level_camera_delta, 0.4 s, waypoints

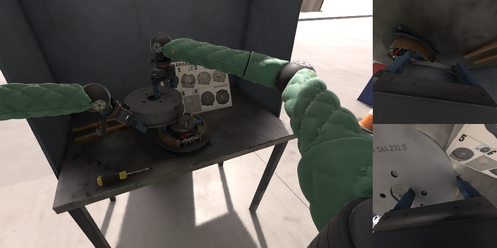R -97 380 756, 1 100 1, 58 -1 82, 97. L -215 440 587, 33 83 45, -82 1 57, 110. Base. Head -29 36. Camera 1399, 0 60 80, 100 0 0

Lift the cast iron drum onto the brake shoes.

R580503471500519501490 L571492513506521497500 B500500500 E501500
